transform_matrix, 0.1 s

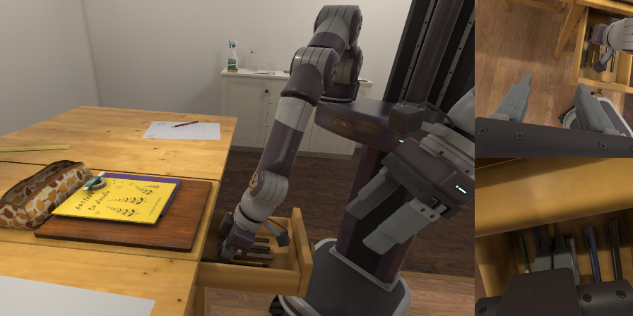R 535 -123 16, 25 -28 -93, -72 -70 1, 7. L 491 133 266, 35 -35 -87, -70 -71 0, 60. Camera 821 219 492, -61 -67 -43, -76 65 6
right matrix: 0.650 -0.716 0.254 0.535 -0.660 -0.698 -0.278 -0.123 0.376 0.013 -0.926 0.016; gripper: 0.007
left matrix: 0.620 -0.701 0.352 0.491 -0.607 -0.713 -0.351 0.133 0.497 0.004 -0.868 0.266; gripper: 0.060

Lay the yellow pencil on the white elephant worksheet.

right matrix: 0.650 -0.716 0.254 0.535 -0.660 -0.698 -0.278 -0.123 0.377 0.013 -0.926 0.019; gripper: 0.000
left matrix: 0.620 -0.701 0.352 0.490 -0.608 -0.713 -0.350 0.132 0.497 0.003 -0.868 0.266
